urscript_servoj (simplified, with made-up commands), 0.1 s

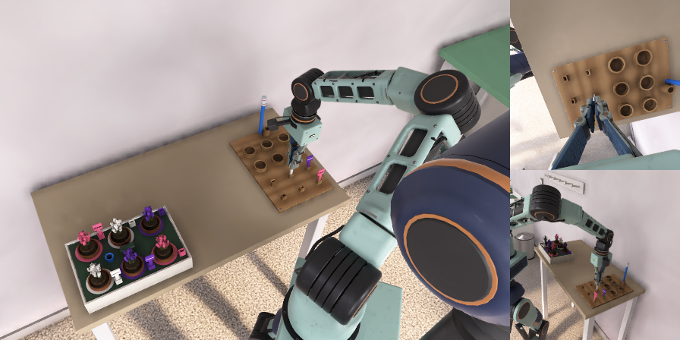R joints -65 -60 -119 103 -63 58 -76, 177 -478 78, 0 -1 -100, 74 -68 1, 3. Torso joints 388. Base. Camera 117 355 1018, 13 -63 -77, -96 -28 7
servoj([-1.1345, -1.0469, -2.0846, 1.7912, -1.0972, 1.0139, -1.3203])
rq_move(249)
set_torso([0.388])
set_base([0.000, 0.000, 0.0000])

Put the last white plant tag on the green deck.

servoj([-1.1182, -1.0103, -2.0434, 1.7932, -1.0565, 1.0508, -1.3345])
rq_move(255)
set_base([0.000, 0.000, 0.0001])
